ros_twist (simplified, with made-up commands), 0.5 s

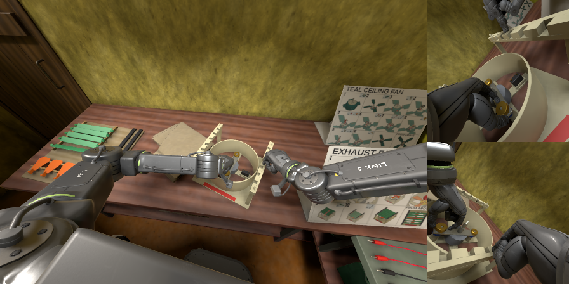R 467 -92 947, 30 18 -94, 82 45 35, 0, tips 18 37 68, 14 43 105, 5 37 63, -9 34 55, -19 32 50. L 449 44 862, 5 -2 -100, -93 37 -5, 15, tips 12 -21 105, 12 -62 105, 5 -37 62, -8 -33 55, -18 -33 50. Base. Head 14 49. Camera 126 19 1416, 64 16 -75, 24 -97 0

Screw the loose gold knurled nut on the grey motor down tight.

right_twist: {linear: {x: 0.000, y: 0.001, z: 0.000}, angular: {x: 0.00, y: 0.00, z: 0.00}}
right_gripper: {position: 0.000}
right_thumb: {thumb_x: 0.000, thumb_y: 0.000, thumb_z: 0.000}
right_index: {index_x: 0.000, index_y: 0.000, index_z: 0.000}
right_middle: {middle_x: 0.000, middle_y: 0.000, middle_z: 0.000}
right_ring: {ring_x: 0.000, ring_y: 0.000, ring_z: 0.000}
right_little: {little_x: 0.000, little_y: 0.000, little_z: 0.000}
left_twist: {linear: {x: -0.003, y: 0.000, z: -0.002}, angular: {x: 0.01, y: 0.01, z: -1.36}}
left_gripper: {position: 0.000}
left_thumb: {thumb_x: 0.009, thumb_y: -0.059, thumb_z: -0.024}
left_index: {index_x: 0.011, index_y: 0.064, index_z: -0.024}
left_middle: {middle_x: 0.000, middle_y: 0.000, middle_z: -0.010}
left_ring: {ring_x: 0.000, ring_y: 0.000, ring_z: -0.007}
left_little: {little_x: 0.001, little_y: 0.000, little_z: -0.006}
cmd_vel: {linear: {x: 0.000, y: 0.000}, angular: {z: 0.000}}
head: {pan: 0.00, tilt: 0.00}
